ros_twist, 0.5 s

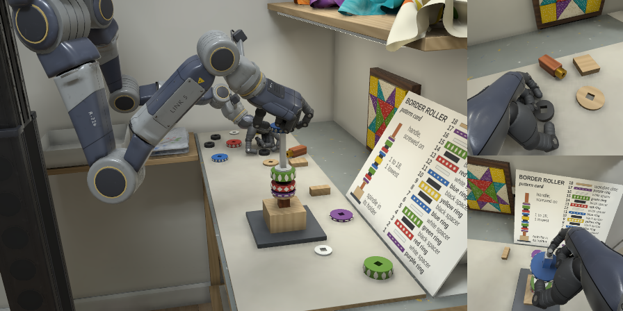R 499 -185 243, 9 47 -88, 97 -23 -2, 33, tips 15 14 111, 16 80 111, 6 45 62, -10 43 56, -22 42 51. L 546 281 10, 4 -47 -88, -100 -8 0, 28, tips 16 -17 107, 16 -77 108, 7 -43 74, -10 -40 66, -21 -39 60. Base. Camera 290 -1111 544, 10 93 -35, 99 -13 -5

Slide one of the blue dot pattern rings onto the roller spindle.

right_twist: {linear: {x: 0.000, y: 0.000, z: -0.142}, angular: {x: 0.00, y: 0.00, z: 0.00}}
right_gripper: {position: 0.018}
right_thumb: {thumb_x: 0.000, thumb_y: 0.000, thumb_z: 0.000}
right_index: {index_x: 0.000, index_y: 0.000, index_z: 0.000}
right_middle: {middle_x: 0.000, middle_y: 0.000, middle_z: 0.000}
right_ring: {ring_x: 0.000, ring_y: 0.000, ring_z: 0.000}
right_little: {little_x: 0.000, little_y: 0.000, little_z: 0.000}
left_twist: {linear: {x: 0.000, y: 0.000, z: 0.000}, angular: {x: 0.00, y: 0.00, z: 0.00}}
left_gripper: {position: 0.029}
left_thumb: {thumb_x: 0.000, thumb_y: 0.000, thumb_z: 0.000}
left_index: {index_x: 0.000, index_y: 0.000, index_z: 0.000}
left_middle: {middle_x: 0.000, middle_y: 0.000, middle_z: 0.000}
left_ring: {ring_x: 0.000, ring_y: 0.000, ring_z: 0.000}
left_little: {little_x: 0.000, little_y: 0.000, little_z: 0.000}
cmd_vel: {linear: {x: 0.000, y: 0.000}, angular: {z: 0.000}}
